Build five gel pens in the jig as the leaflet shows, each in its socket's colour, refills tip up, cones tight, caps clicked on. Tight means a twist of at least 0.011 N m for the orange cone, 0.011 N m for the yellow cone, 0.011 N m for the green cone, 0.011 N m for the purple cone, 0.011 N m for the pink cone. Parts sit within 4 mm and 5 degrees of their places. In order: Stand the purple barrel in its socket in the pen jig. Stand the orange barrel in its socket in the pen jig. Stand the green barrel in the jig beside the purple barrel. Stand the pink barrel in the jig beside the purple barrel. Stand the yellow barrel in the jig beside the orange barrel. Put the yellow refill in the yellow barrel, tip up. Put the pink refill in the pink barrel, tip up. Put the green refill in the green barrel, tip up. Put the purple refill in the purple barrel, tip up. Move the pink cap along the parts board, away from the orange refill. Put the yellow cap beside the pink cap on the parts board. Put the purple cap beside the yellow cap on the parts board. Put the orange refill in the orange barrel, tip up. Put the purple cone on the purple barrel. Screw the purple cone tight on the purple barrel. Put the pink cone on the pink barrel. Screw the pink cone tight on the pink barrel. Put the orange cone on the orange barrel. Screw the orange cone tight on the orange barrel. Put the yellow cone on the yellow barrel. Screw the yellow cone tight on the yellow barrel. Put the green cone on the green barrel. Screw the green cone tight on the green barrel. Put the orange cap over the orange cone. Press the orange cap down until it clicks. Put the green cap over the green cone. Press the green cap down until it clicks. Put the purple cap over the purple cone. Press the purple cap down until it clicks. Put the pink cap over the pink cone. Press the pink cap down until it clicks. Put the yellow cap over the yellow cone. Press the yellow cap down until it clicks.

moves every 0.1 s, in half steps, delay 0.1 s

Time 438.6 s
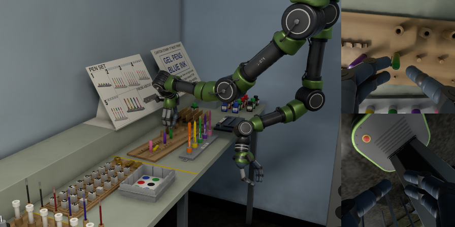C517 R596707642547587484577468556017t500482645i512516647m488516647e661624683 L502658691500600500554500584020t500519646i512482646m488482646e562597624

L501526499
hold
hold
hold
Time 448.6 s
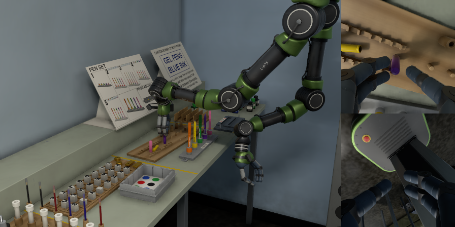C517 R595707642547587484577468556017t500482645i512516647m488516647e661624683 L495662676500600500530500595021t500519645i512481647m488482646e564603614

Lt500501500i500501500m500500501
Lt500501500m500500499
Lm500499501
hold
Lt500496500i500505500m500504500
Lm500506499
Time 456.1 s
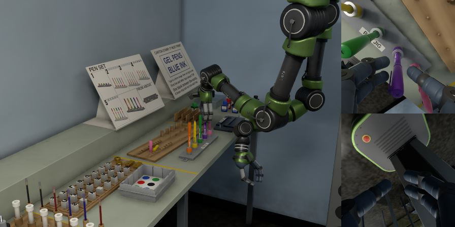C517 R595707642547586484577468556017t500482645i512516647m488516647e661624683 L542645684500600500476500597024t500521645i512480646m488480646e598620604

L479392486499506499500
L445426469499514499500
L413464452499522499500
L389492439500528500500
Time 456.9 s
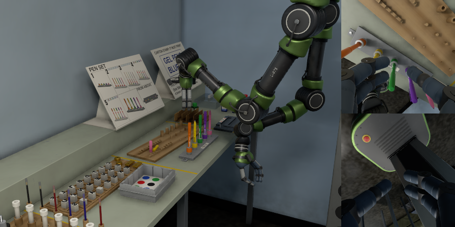C517 R595707642547587484577468556017t500482645i512516647m488516647e661624683 L517630671501600500498500600024t500521645i512480646m488480646e581614609

L384554436501528501500
L387564436501528501500
L388570437501528501500
L394572440499528501500
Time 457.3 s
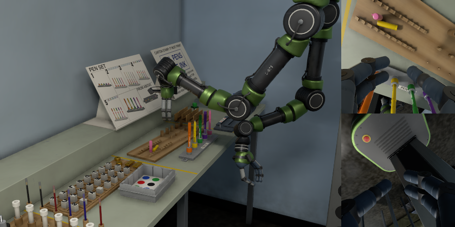C517 R595707642547587484577468556017t500482645i512516647m488516647e661624683 L497639660501600500515500599024t500521645i512480646m488480646e569609607

L403574445499526501500
L432570462
L465562480501510501500
L490542493
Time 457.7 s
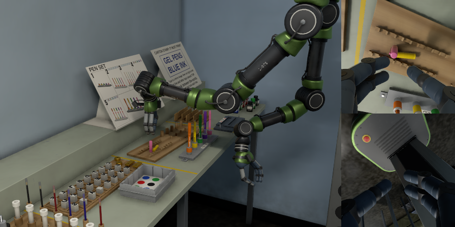C517 R595707642547587484577468556017t500482645i512516647m488516647e661624683 L482650652501600500528500596024t500521645i512480646m488480646e557602605

hold
hold
hold
hold
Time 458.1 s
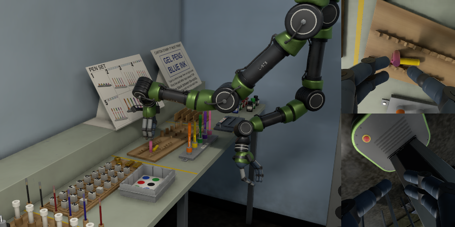C517 R596707642547587484577468556017t500482645i512516647m488516647e661624683 L480655651501600500529500596024t500521645i512480646m488480646e556601605

hold
hold
hold
L503498503
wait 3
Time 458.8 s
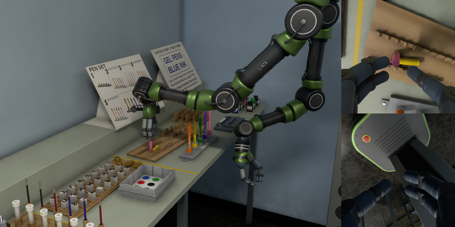C517 R595707642547587484577468556017t500482645i512516647m488516647e661624683 L480655651501600500529500596024t500521645i512480646m488480646e556601605

L501512499
L501528499t500497499i500502499m500502499
L501538499t500498500i500502500m500502500
L503536500500500503500t500498500
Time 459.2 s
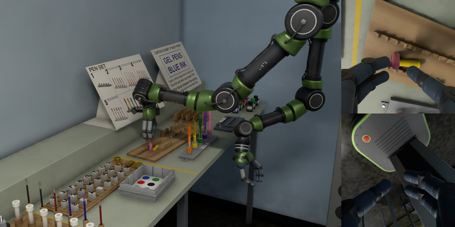C517 R595707642547587484577468556017t500482645i512516647m488516647e661624683 L480657651501600500529500596023t500521645i512480646m488480646e556601605

L503524500t500499500i500501500m500501500
L503512500t500501500i500499500m500499500
Lt500500501i500500501m500500501
hold
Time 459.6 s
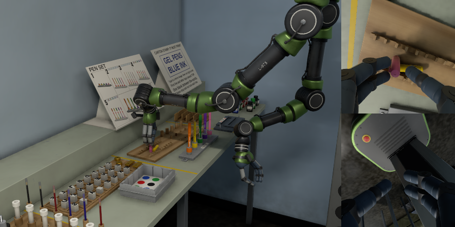C517 R595707642547587484577468556017t500482645i512516647m488516647e661624683 L480663651500600500529500596021t500519645i512482646m488482646e557601605

Li500501500
Lm500501500
Lt500493499i500506499m500506499
L503498500i500505500
Lm500506499
Lt500495500i500504500m500505500
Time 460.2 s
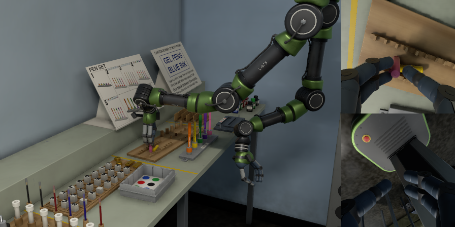C517 R595707642547587484577468556017t500482645i512516647m488516647e661624683 L480663651500600500529500596011t500514645i512486646m488486646e557601605

Lt500495500i500505500m500504500
Li500505500m500504500
Lt500501500i500502500m500505500
Lt500501500i500500499m500505500
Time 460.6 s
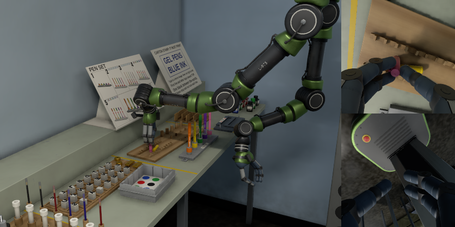C517 R595707642547587484577468556017t500482645i512516647m488516647e661624683 L480662651500600500529500596004t500510646i512489647m488490647e557601605

Lm500505500
Lt500495498i500503499m500501499
hold
Lm500501498
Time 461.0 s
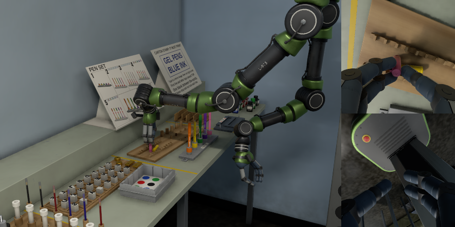C517 R595707642547587484577468556017t500482645i512516647m488516647e661624683 L480663651500600500529500596004t500511646i512489646m488492647e557601605

L503488500t500497499
L503470500i500504499m500503499
L511446506501496507500
L528422515502494520500
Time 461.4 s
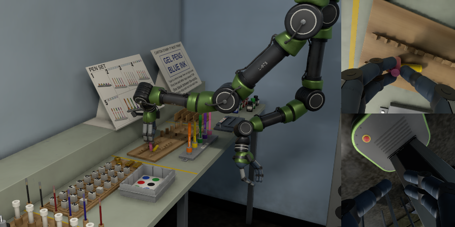C517 R595707642547586484577468556017t500482645i512516647m488516647e661624683 L480660651499600500529500596003t500510645i512489647m488491646e557601605

L555410534502488526500
L585408555499484523500
L611420574497478514500
L625432586494474503500
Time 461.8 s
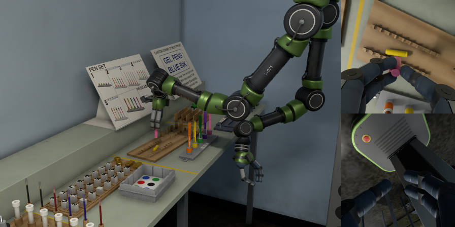C517 R596707642547586484577468556017t500482645i512516647m488516647e661624683 L489646657487599500522503597003t500511645i512490647m488492647e567609604

L631442589494470497500
L630446592496466490500
L632448591499464490500
L632448591500462489500
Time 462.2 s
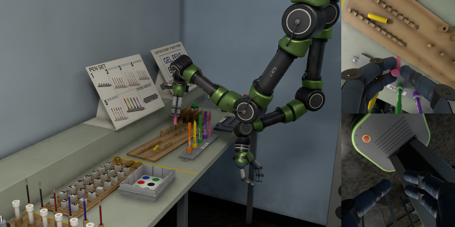C517 R595707642547586484577468556017t500482645i512516647m488516647e661624683 L511636672489599495505506600003t500511645i512490647m488492647e579613609

L631448589503464489500
L631446589506466489500
L628450586509472489500
L621456582510478491500
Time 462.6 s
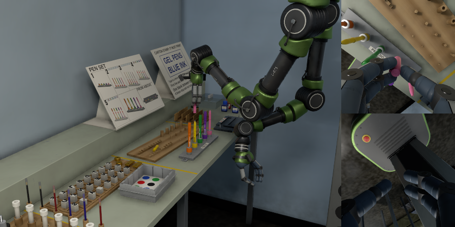C517 R596707642547587484577468556017t500482645i512516647m488516647e661624683 L533627687496600495484504599003t500511645i512490647m488492647e586614615

L598478565509486492500
L562510541m500501499
L529528517503498497500
L510526502
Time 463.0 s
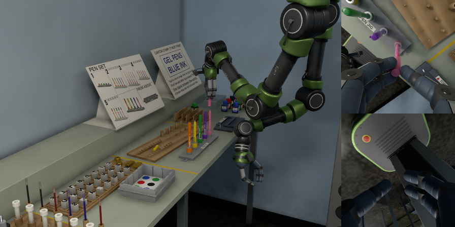C517 R596707642547587484577469556017t500482645i512516647m488516647e661624683 L548625698500600499476501597003t500511645i512490647m488492646e591614619

hold
hold
hold
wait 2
L501498499
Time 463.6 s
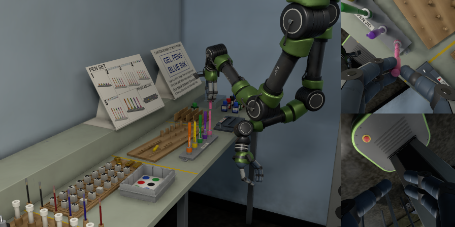C517 R596707642547587484577469556017t500482645i512516647m488516647e661624683 L548627698500600500476500597003t500511645i512490647m488491646e593614618

L500498497
hold
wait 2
L503514500497500500500
L504530502494500500500
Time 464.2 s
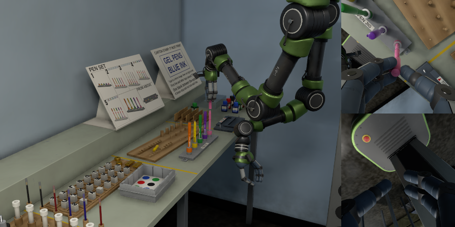C517 R596707642547587484577469556017t500482645i512516647m488516647e661624683 L548627698500600500476500597003t500511645i512490647m488491646e593614618

L504546502494500500500
L503554500
L501550499
L501542499
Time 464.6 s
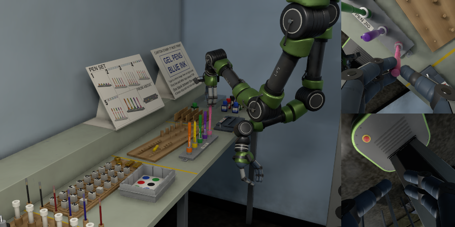C517 R596707642547587484577469556017t500482645i512516647m488516647e661624683 L549634698500600497476503597003t500511645i512490647m488491646e594615617

L501526499
hold
hold
hold
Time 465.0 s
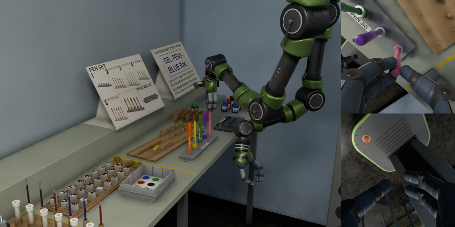C517 R596707642547587484577469556017t500482645i512516647m488516647e661624683 L548639698500600497476503597003t500511645i512490647m488491646e595616615

Lt500498500i500503499m500501500
L501496499t500499500i500501500
Lt500501500i500499500m500499500
L501500499t500502500i500498500m500498500
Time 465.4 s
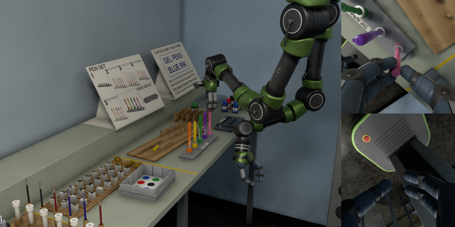C517 R596707642547587484577469556017t500482645i512516647m488516647e661624683 L548639698500600497476503597004t500511646i512490647m488491647e595616615

L503518494503500500500t500504500i500496500m500496500
L503540492506500500500t500505500i500495500m500495500
L503568492t500508500i500491500m500491500
L502586493i500493500
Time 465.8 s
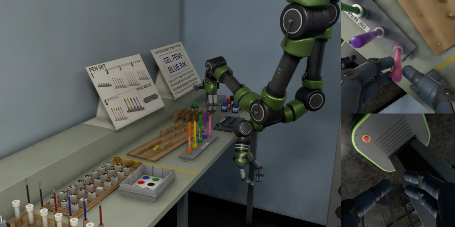C517 R596707642547587484577469556017t500482645i512516647m488516647e661624683 L549643698500600499476501597012t500515646i512485647m488487646e595617614

L502592496
L502586496501500501500m500497500
L501568499
L501552499
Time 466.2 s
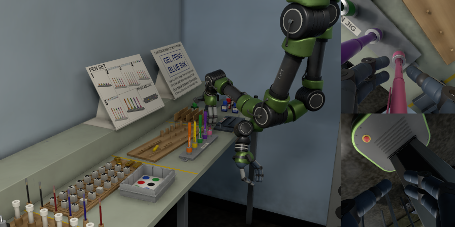C517 R596707642547587484577468556017t500482645i512516647m488516647e661624683 L549658697500600499476501597023t500521646i512480647m488481646e598619609

L501538499
L503530497
L504530496
hold
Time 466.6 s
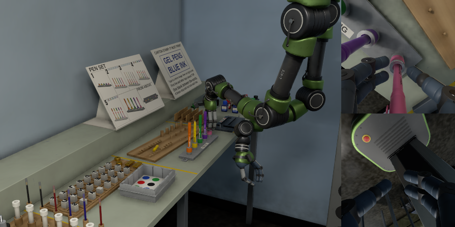C517 R596707642547587484577469556017t500482645i512516647m488516647e661623683 L548662698499600501476499597024t500521646i512479647m488480646e599619608

hold
hold
L505504493t500508499i500493499m500492500
L505480493t500516499i500485499m500484500
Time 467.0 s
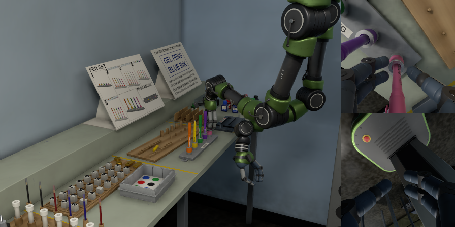C517 R596707642547587484577469556017t500482645i512516647m488516647e661623683 L548662698499600501476499597024t500521646i512479647m488480646e598619609

L503446494t500518500i500482500m500482500
L501412499
L501388499t500507500
L504384499
